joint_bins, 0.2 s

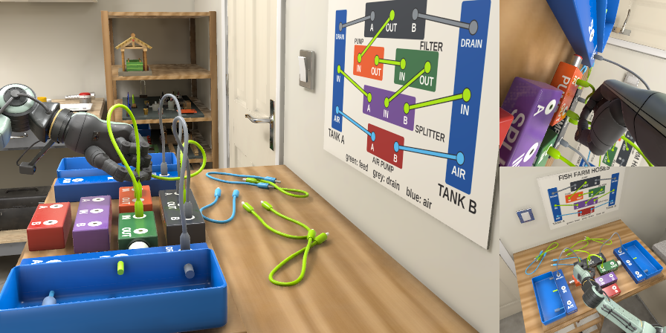R joints -39 -2 122 -49 -73 -35, 556 132 102, 56 -72 -41, 76 64 -11, 0, tips 22 46 129, 25 63 131, 8 54 76, -14 52 67. Torso joints 700. Base. Camera 533 -835 371, 22 94 -25, 97 -23 0

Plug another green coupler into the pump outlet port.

128 128 126 127 129 129 0 128 128 128 128 128 128 128 128 128 128 128 128 128 128 128 128
